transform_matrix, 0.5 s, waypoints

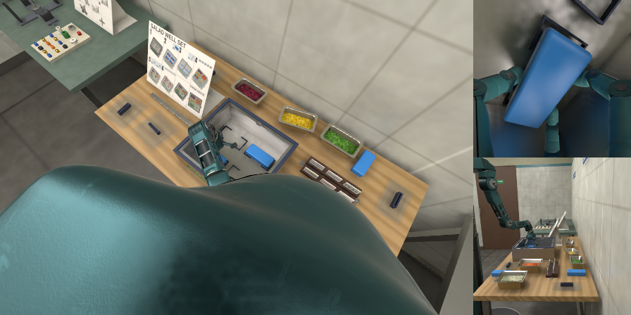R 349 316 43, -23 6 -97, -96 16 24, 65, tips 0 -48 152, 32 18 151, -32 18 151. Base. Camera 81 29 880, 35 20 -91, 49 -87 0
matrix: -0.171 -0.958 -0.229 0.349 -0.985 0.162 0.058 0.316 -0.018 0.236 -0.972 0.043; gripper: 0.065; thumb: 0.000 -0.048 0.152; index: 0.032 0.018 0.151; middle: -0.032 0.018 0.151
base: 0.000 0.000 0.000

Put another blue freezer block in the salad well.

matrix: -0.171 -0.970 -0.176 0.349 -0.985 0.169 0.023 0.315 0.007 0.177 -0.984 0.033; gripper: 0.051; thumb: 0.000 -0.030 0.149; index: 0.021 0.012 0.148; middle: -0.021 0.013 0.148
